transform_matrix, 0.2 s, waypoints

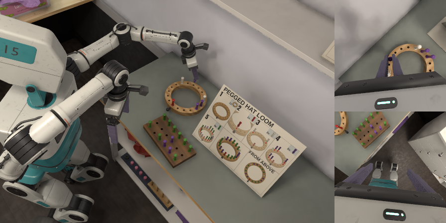R 372 -25 316, 0 0 -100, 0 -100 0, 128. L 611 517 98, 32 12 -94, 31 -95 -1, 14. Base. Camera 590 -592 1178, -6 61 -79, 98 19 8
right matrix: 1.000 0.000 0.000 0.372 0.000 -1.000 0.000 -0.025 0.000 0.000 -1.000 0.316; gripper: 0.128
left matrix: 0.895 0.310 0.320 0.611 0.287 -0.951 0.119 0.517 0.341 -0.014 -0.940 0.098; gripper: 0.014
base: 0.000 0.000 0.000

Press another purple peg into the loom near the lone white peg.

right matrix: 1.000 0.000 0.000 0.372 0.000 -1.000 0.000 -0.024 0.000 0.000 -1.000 0.316
left matrix: 0.897 0.297 0.327 0.611 0.280 -0.955 0.099 0.517 0.342 0.002 -0.940 0.069; gripper: 0.000
